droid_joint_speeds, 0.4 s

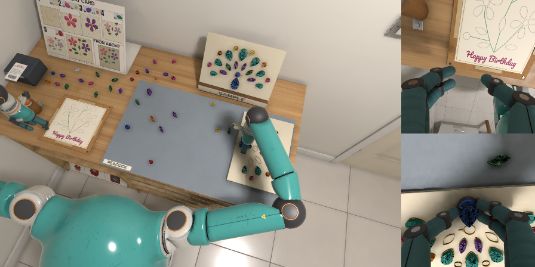R joints 106 107 -64 106 106 -93 36, 466 -426 847, 0 1 -100, 99 -15 0, 28, tips 0 -24 145, 12 21 147, -12 22 146. L joints 146 114 -88 120 -68 103 -51, 393 384 912, 1 0 -100, 0 -100 0, 40, tips 0 29 145, 12 -28 147, -12 -28 147. Torso joints 277. Base. Camera 65 -296 1812, 40 5 -92, 14 -99 1

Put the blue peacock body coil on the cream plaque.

[-0.02, 0.00, -0.01, 0.01, -0.01, 0.03, 0.00, 0.89, 0.000, 0.000, 0.000, 0.000, 0.000, 0.000, 0.000, 0.000, 0.000, 0.00, 0.00, 0.00, 0.00, 0.00, 0.00, 0.00, 0.68, 0.000, 0.000, 0.000, 0.000, 0.000, 0.000, 0.000, 0.000, 0.000, 0.000, 0.000, 0.000, 0.000]
